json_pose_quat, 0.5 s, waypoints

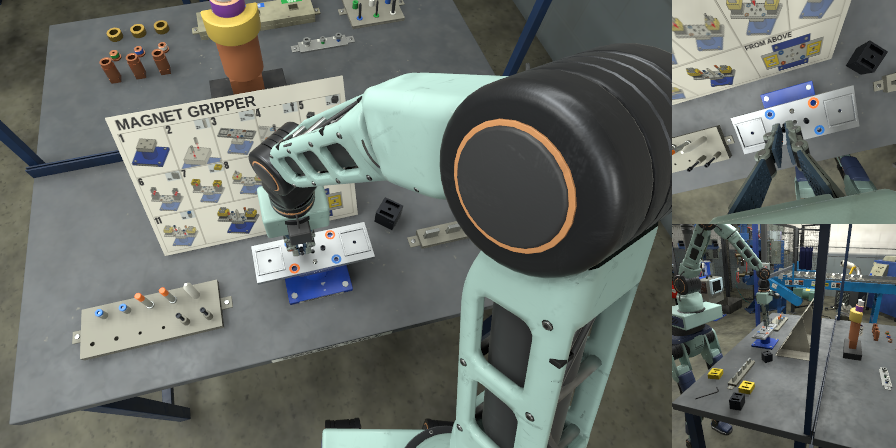R 399 214 130, 4 2 -100, 24 -97 0, 8. Base. Camera 87 145 824, 46 1 -89, 1 -100 0
{"arm": {"position": [0.399, 0.214, 0.130], "rotation": [0.005, -0.992, -0.122, -0.023], "gripper": 0.008}, "base": [0.000, 0.000, 0.000]}

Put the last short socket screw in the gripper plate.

{"arm": {"position": [0.399, 0.214, 0.120], "rotation": [0.006, -0.992, -0.122, -0.020], "gripper": 0.000}}
